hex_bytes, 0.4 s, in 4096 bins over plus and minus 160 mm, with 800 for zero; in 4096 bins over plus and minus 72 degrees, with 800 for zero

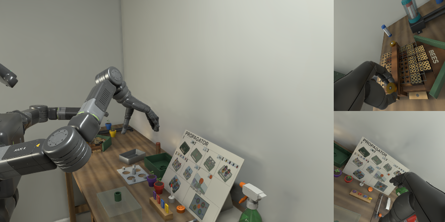R -106 331 1022, 0 100 0, 93 0 37, 96, tips 15 -12 123, 21 106 124, 4 106 125, -13 107 122, -28 104 102. L -501 627 1705, 0 100 0, 78 0 -62, 21, tips 15 -29 124, 24 -64 125, 6 -64 125, -10 -40 63, -21 -39 57. Base. Camera 713, 0 25 97, 100 1 0

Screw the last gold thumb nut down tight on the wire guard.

8047F07F98008008000008008008008008008008008008008008008008008008007FA7F680E7F87FDD2CF207FD7D17EA7F181C7E88008147FA8028047C87FC7FF7DF800800800
